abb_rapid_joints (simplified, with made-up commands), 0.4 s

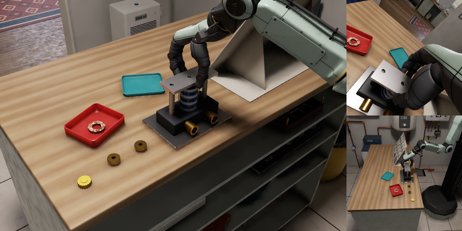R joints -6 7 105 -13 -78 20, 618 29 145, 0 -1 -100, 97 -26 0, 51, tips 20 22 149, 30 91 150, 8 91 150, -14 52 67. Torso joints 834. Camera 208 685 628, 45 -64 -62, -81 -58 2
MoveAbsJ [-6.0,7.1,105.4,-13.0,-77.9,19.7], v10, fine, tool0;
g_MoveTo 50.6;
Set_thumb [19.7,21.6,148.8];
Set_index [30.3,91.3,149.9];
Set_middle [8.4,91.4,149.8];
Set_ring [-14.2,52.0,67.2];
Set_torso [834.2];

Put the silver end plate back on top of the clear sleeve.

MoveAbsJ [-5.9,6.5,104.0,-13.1,-76.0,20.1], v40, fine, tool0;
g_MoveTo 35.7;
Set_thumb [20.8,40.8,145.5];
Set_index [29.4,82.1,148.7];
Set_middle [8.2,81.2,147.5];
Set_ring [-14.3,52.0,67.2];
